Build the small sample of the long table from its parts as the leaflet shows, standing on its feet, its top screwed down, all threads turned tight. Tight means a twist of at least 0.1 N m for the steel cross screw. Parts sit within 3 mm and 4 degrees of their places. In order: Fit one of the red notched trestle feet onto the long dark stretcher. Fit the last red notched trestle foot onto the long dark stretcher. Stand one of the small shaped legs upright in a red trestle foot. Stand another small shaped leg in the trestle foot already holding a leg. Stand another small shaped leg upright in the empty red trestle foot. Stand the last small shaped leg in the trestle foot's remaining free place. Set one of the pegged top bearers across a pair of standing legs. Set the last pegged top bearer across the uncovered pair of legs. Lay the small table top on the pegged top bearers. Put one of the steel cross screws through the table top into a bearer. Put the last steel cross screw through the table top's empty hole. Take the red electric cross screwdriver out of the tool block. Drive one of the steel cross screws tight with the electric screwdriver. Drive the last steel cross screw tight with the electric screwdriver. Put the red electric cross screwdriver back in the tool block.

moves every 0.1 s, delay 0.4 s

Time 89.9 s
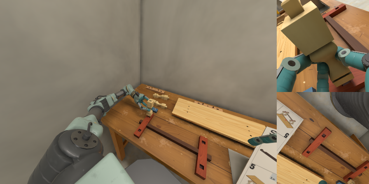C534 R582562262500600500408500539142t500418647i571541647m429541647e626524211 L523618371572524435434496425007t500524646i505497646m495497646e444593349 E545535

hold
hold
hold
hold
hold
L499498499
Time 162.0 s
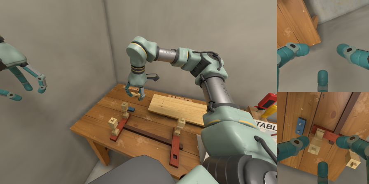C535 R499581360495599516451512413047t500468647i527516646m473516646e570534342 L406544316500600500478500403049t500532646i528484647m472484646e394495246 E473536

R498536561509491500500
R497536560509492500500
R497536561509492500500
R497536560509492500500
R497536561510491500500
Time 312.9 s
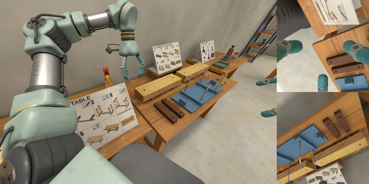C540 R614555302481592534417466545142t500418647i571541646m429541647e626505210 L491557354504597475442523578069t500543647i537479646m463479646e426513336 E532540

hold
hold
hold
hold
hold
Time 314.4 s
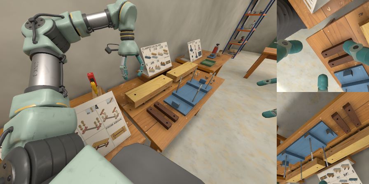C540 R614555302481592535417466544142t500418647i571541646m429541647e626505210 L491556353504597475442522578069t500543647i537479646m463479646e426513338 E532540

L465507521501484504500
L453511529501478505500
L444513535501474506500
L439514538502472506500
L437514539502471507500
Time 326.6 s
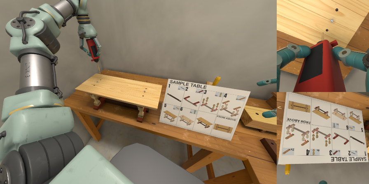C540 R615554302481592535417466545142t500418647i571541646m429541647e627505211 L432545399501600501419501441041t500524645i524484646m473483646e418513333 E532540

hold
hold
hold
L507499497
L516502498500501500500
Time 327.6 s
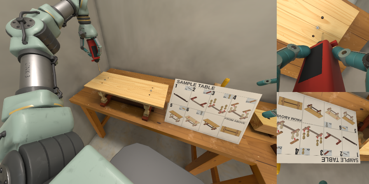C540 R614554301481592535417466544142t500418647i571541646m429541647e627505210 L434546399500600500419501441041t500524645i524484646m473483646e419514334 E532540

hold
hold
hold
hold
hold
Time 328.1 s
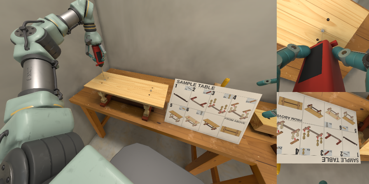C540 R614554301481592535417466544142t500418647i571541646m429541647e626505210 L437554398500600500419500442041t500524645i524484646m473483646e415519335 E532540

hold
L499497498
L499497498
L499497498
hold
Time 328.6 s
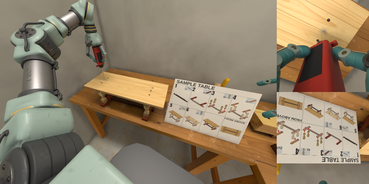C540 R614555301481592535417466545142t500418647i571541646m429541647e626505210 L437555398500600500419500442041t500524645i524484646m473483646e415519335 E532540

hold
L500499498
L501501498t501478490i466515480m535517480
L502503498
L502504498
L502504498
L501503498
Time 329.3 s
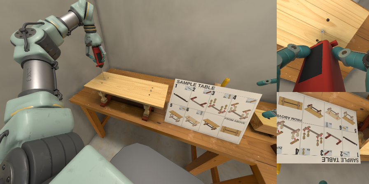C540 R614555301481592535417466544142t500418647i571541646m429541647e626505210 L437555399500600500419500442041t500524645i524484646m473483646e415519335 E532540

L501502498
hold
hold
hold
hold
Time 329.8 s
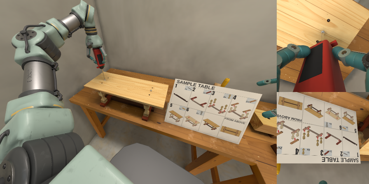C540 R614555301481592535417466544142t500418647i571541646m429541647e626505210 L437558399500600500419500442041t500524646i525484646m473483646e414521335 E532540

L500500498
L500502498
L500504498
L500505499t501479490i465515480
hold
L499505499500500500500
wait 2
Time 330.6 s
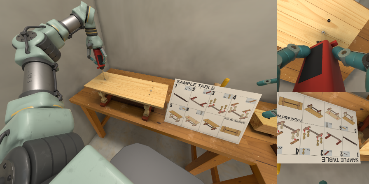C540 R614555302481592535417466544142t500418647i571541646m429541647e626505210 L437558399500600501419501442041t500524646i524484646m473483646e414522336 E532540

L498505499
Lt501480491i466515481m535516481
hold
hold
L499505499
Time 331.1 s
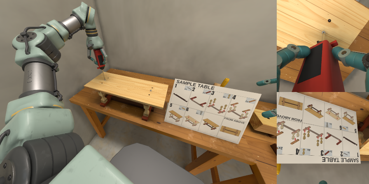C540 R614555302481592535417466544142t500418647i571541646m429541647e626505211 L437559399500600501419501442041t500523645i524484646m473483646e413522336 E532540

hold
hold
hold
L498505500
hold
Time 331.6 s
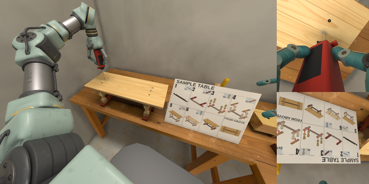C540 R614555302481592535417466544142t500418647i571541646m429541647e626505211 L438559399500600501419501442041t500523645i524484646m473483646e413522336 E532540

hold
hold
hold
hold
hold
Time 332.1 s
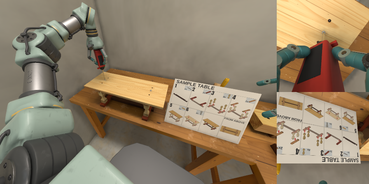C540 R614555302481592535417466544142t500418647i571541646m429541647e626505211 L437559399500600501419501442041t500523645i524484646m473483646e413522336 E532540

L498505499
Lt501480491m536516480
hold
hold
hold
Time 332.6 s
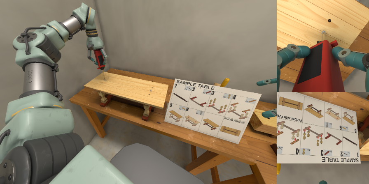C540 R614555302481592535417466544142t500418647i571541646m429541647e626505211 L437559399500600501419501442041t500523645i524484646m473483646e413522336 E532540

hold
hold
hold
L499504499
Lt501481491i466514481m536515480
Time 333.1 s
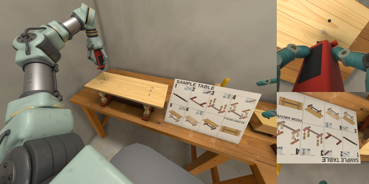C540 R614555302481592535417466544142t500418647i571541646m429541647e626505211 L437559399500600501419501442041t500523645i524484646m473483646e413523336 E532540

L499504499
hold
L498504499
hold
L498504499
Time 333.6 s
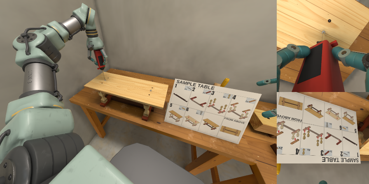C540 R614555302481592535417466544142t500418647i571541646m429541647e626505211 L437560399500600501419501442041t500523645i524484646m473482646e413523336 E532540

hold
hold
Lt501482492i466515480
Lt501482492i465518477
L499505500t501482492i465521477m539512480
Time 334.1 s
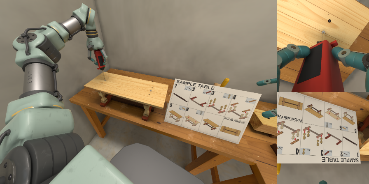C540 R614555302481592535417466544142t500418647i571541646m429541647e626505211 L437560399500600501419501442041t500523645i524483646m473483646e413523336 E532540

Lt501482492i468523477m542509479
Lt501483492i471524479m544507479
hold
Li473527479m546505479
Lt500483493i473528478m546504479
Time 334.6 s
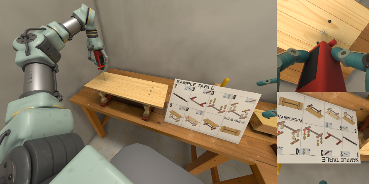C540 R614555302481592535417466544142t500418647i571541646m429541647e626505211 L437560399500600501420501441041t500523645i518479644m467488646e413523336 E532540

hold
Li474528478m547503478
L498504499
L498504499499502500500t500482492i474529478
L498503499499501500500
L498501499499499499500i475530479
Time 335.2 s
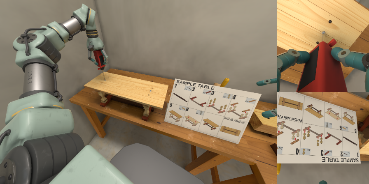C540 R614555302481592535417466544142t500418647i571541646m429541647e626505211 L437560399500600501420501440041t500523645i517479644m467488646e413523336 E532540

L498500499500497499500
L499498499500495499500
L499497499500493500500t500481491i475530479m546503478
L499495499500491500500
L499495498500490500500
L500495498500489499500i474528479
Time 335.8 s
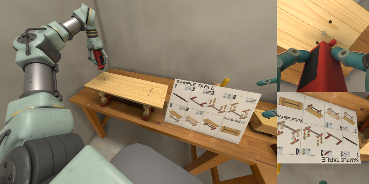C540 R614555302481592535417466544142t500418647i571541646m429541647e626505210 L437560399500600501424501435041t500523645i519481645m468487646e413523336 E532540

L500495497500488499500
L500495497500487500500
L501495497500487500500t500479490i470524478
L501494497501488500500i468523478m539510479
L501493497501490500500
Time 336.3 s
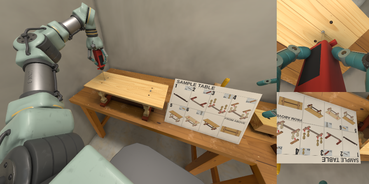C540 R614555301481592535417466545142t500418647i571541646m429541647e626505210 L437559399500600500434500425040t500523645i524484646m472483646e413523335 E532540

L501493497501493500500i466520479m536512480
L501493497500496500500i465518479m534513480
Li464516479
Lm532515481
Li463515479m532516481
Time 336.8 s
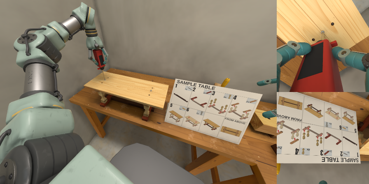C540 R614554301481592535417466545142t500418647i571541646m429541647e626505209 L437559399500600500450501413041t500523645i529489646m478479646e413523335 E532540

hold
Li462513479m531517481
L501495497501500500500
L501495497501499500500i462512480m531518481
L500497498500497501500i463511481m530519481
L500498499500494501500
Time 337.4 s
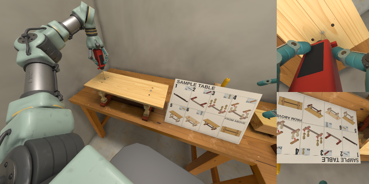C540 R614554301481592535417466545142t500418647i571541646m429541647e626505209 L437559399500600500452500413041t500523645i529488646m479479645e414523335 E532540

L500499499500493500500t501480490i462511480
L500498498500492500500
L500498497500493500500t501480491i462511480m531519481
L500497497500494500500
L501497497500496500500
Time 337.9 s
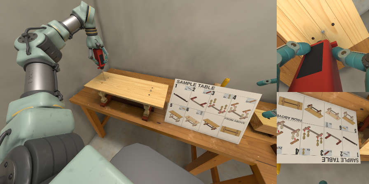C540 R614555302481592535417466545142t500418647i571541646m429541647e626505210 L437558399500600501456500410041t500523645i528487646m477480646e414523336 E532540

Lt501480491i461512479m531519481
Lt501480491
Lt501480491i461512478m532519481
L500497498t501481491
Lt501481490
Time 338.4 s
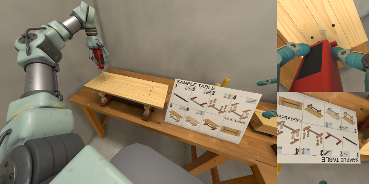C540 R614555301481592535417466544142t500418647i571541646m429541647e626505210 L437558399500600500463500407040t500523646i526485646m475482646e414523336 E532540

Lt501481491m535517480
L503492497501501500500t501481491i464515479
L508483495501504500500t501481491
L523478489500512500500
L542480481500524500500
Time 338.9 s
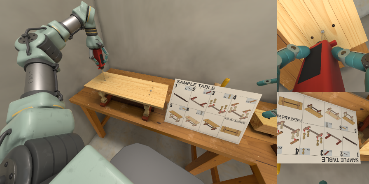C540 R614555301481592535417466544142t500418647i571541646m429541647e626505210 L437558399500600500463500407040t500523646i524483646m473483646e414523336 E532540

L559486474500533500500t501481491m536516480
L567491471500538500500t501481491i465514480
L571493470500540500500t501481491
L571494470499540500500t501481491
L571494470499540499500t501481491
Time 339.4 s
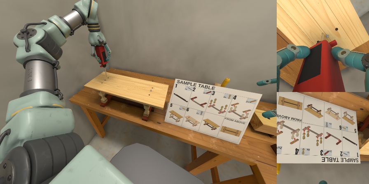C540 R614555301481592535417466544142t500418647i571541646m429541647e626505210 L451552393500600501440501420040t500523646i524483646m473483646e417519336 E532540

L571494470499540499500t501481491
L571494470500541499500t501482491
L572494470500541499500t501482491
L572494470500541499500t501482491i465515479
L572493471500540499500t501482491m536515479
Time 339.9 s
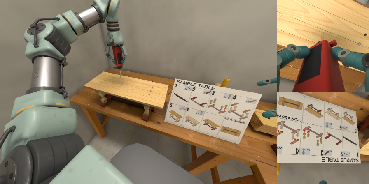C540 R614555301481592535417466545142t500418647i571541646m429541647e626505210 L476551383500600500409500459040t500523646i524483646m473483646e427516339 E532540

L570495472500540499500t501482492m536515480
L567497473500538499500t501482492i465514480
L554504477500531499500t501482492
L535514484500520499500t501482492
L517517492500511499500t501482492
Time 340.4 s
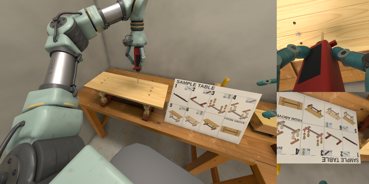C540 R614555301481592535417466545142t500418647i571541646m429541647e626505210 L505549372500600500401501515040t500523646i524483646m473483646e445512342 E532540

L505513496t501482492
Lt501482492
Lt501482492
Lt501482492m537515480
Lt501482492
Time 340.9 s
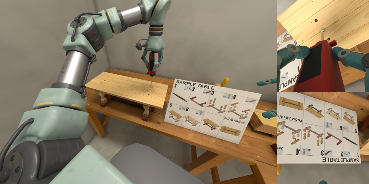C540 R614555301481592535417466544142t500418647i571541646m429541647e626505210 L520554367501600499410501543040t500523646i524483646m473483646e455513343 E532540

Lt501482492
Lt501482491
L498498500t501482491m537514479
Lt501482491
L498498500t501483492i466514481
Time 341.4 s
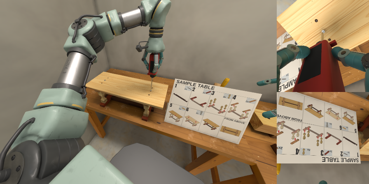C540 R614555301481592535417466544142t500418647i571541646m429541647e626505210 L520555367501600499410501543041t500523646i524483646m473483646e455514344 E532540

Lt501483492
Lt501483492
Lt501483492
Lt501483492
Lt501483492
L499500499t501483492
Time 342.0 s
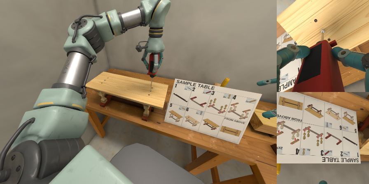C540 R614555301481592535417466544142t500418647i571541646m429541647e626505210 L520555367501600499410501543040t500523645i525484646m473482646e455514344 E532540

L500501499t501483492
L500504499t501483492
L500505499t501483492
L499505499t501483492
L499504499t501483492
L499502499t501483492
L499501499t501483492
Lt501483492
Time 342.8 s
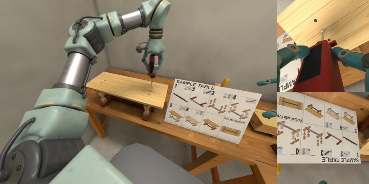C540 R614555301481592535417466544142t500418647i571541646m429541647e626505210 L520557367501600499410501543040t500523645i525484646m473482646e455515344 E532540

Lt501483493i465513481
Lt501484493
Lt501484492
Lt501483492
Lt501484492i465512481
L499500499t502484492
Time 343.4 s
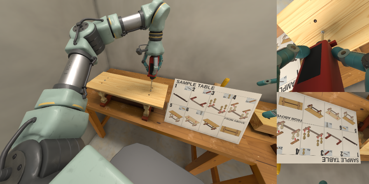C540 R614555301481592535417466544142t500418647i571541646m429541647e626505210 L520558367501600499410501543041t500523645i525483646m473482646e454516345 E532540

L499502498t502484493
L499504498t502484493
L499505499t502484493
L498506500t502484493
Lt502484493
Lt502484493
L499506500t502484493
Lt502484493
Lt502485493
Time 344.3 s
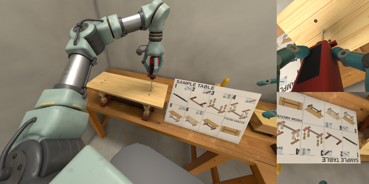C540 R614555302481592535417466544142t500418647i571541646m429541647e626505210 L520558367502600499410502543040t500523645i524483646m473482646e454517346 E532540

Lt502485493m537514479
L498506500t502485493
Lt502485494i466512482
Lt502485494
Lt502485494
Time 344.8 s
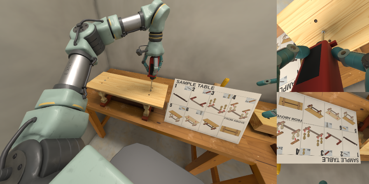C540 R614555302481592535417466544142t500418647i571541646m429541647e626505211 L520559367502600499410502543040t500522645i524483646m473482646e454517346 E532540

Lt502485494
R499499500 Lt502485493
Lt502485493
L498506500t502485494
Lt502485494
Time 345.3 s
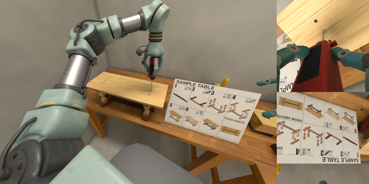C540 R614555302481592535417466544142t500418647i571541646m429541647e626505211 L520559367502600499410502543041t500522645i524483646m473482646e454517346 E532540

Lt502486494
Lt502486494
Lt502486494
Lt502486494
Lt502486494
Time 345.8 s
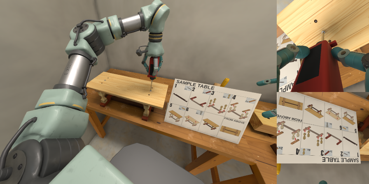C540 R614555302481592535417466544142t500418647i571541646m429541647e626505211 L520559367502600499410502543041t500522645i524483646m473482646e454517346 E532540

L499505500t502486494
Lt502486494
L499505500t502486494
Lt502486494i465512481
L498505500t502486494
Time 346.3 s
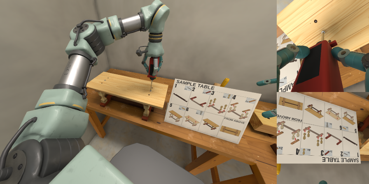C540 R614555302481592535417466544142t500418647i571541646m429541647e626505211 L520559367502600499410502543041t500523645i524483646m473482646e454517346 E532540

Lt502486494
L498505500t502486494
Lt502486494
Lt502486494
L498505500t502486494i465511481
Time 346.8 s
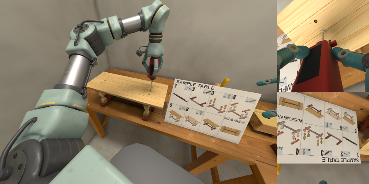C540 R614555302481592535417466544142t500418647i571541646m429541647e626505210 L520559367502600499410502543041t500523645i524483646m473482646e454517346 E532540

Lt502486494
L498505500t502486494
Lt502486494
L499505500t502486494
Lt502486494i466513481
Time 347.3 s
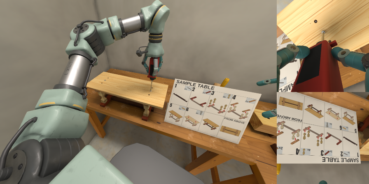C540 R614555302481592535417466544142t500418647i571541646m429541647e626505210 L520560367502600499410502543041t500523645i524483646m473482646e454518346 E532540

Lt502486494m538513479
Lt502486494i465514480
Lt502486494
L498506501t502486494i465515479
Lt502486494i465518478m540511479
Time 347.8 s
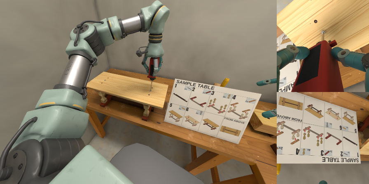C540 R614555302481592535417466544142t500418647i571541646m429541647e626505211 L520560367502600499410502543041t500522645i523482646m472483646e454518346 E532540

Lt502487495i467521478m542509479
Lt501487495i470525479m543506480
L499505501t501487495i472526480m544504480
Lt501487495i473527480
Lt501486494i474528480m545503480
